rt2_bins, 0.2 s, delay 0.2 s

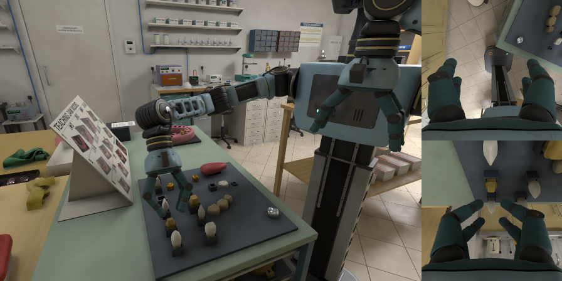R 657 -153 93, 19 49 -85, -93 37 0, 27, tips 18 -21 131, 19 22 131, -19 21 131, -19 -21 131. L 398 106 280, 0 0 -100, 0 -100 0, 112, tips 19 66 131, 19 -66 131, -19 -66 131, -19 66 131. Base. Camera 868 197 418, -64 -67 -37, -72 69 0

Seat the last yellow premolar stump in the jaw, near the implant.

0 128 128 118 128 128 128 193 128 128 128 128 128 128 128 128 128 128 128 128 128 128 128 128 128 128 0 128 128 128 128 128 128 128 128 128 128 128 128 128 128 128
